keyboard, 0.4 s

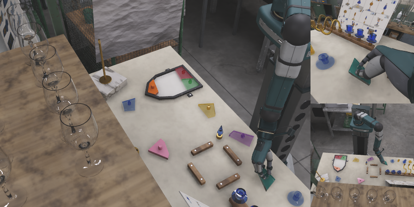R 411 1121 681, 32 86 -39, -77 0 -63, 6, tips 15 32 124, 16 62 125, 7 44 67. Camera 1151, -1 73 69, 100 1 0

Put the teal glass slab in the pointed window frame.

> d1 r1 s1 i11 q18 j13 x6 thumb 1 2 -1 index 0 -2 0 middle 0 1 -1
